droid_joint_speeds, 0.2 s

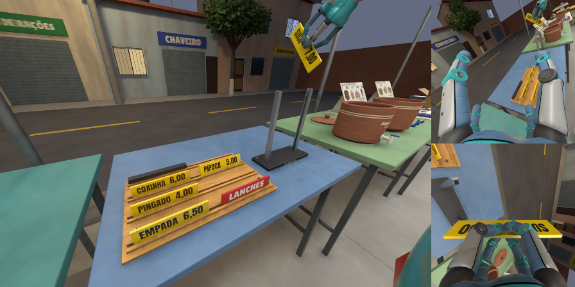R joints 99 123 -91 103 96 -53 67, 425 -634 432, 70 -15 -70, 25 -87 43, 5, tips 0 -8 122, 9 0 122, 0 10 123, -10 0 122. L joints 17 45 2 132 -89 49 -90, 414 177 395, 46 -88 -7, -82 -46 33, 126, tips 0 73 123, 73 0 123, 0 -73 123, -73 0 123. Torso joints 461. Base. Head -37 25. Camera 150 -55 339, 73 -54 -43, -60 -80 0

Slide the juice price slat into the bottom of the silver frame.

[-0.03, -0.16, 0.03, -0.19, 0.12, -0.26, -0.75, 1.00, 0.000, 0.000, 0.000, 0.000, 0.000, 0.000, 0.000, 0.000, 0.000, 0.000, 0.000, 0.000, 0.00, 0.00, 0.00, 0.00, 0.00, 0.00, 0.00, 0.00, 0.000, 0.000, 0.000, 0.000, 0.000, 0.000, 0.000, 0.000, 0.000, 0.000, 0.000, 0.000, 0.000, 0.000, 0.000, 0.00, 0.00, 0.00]
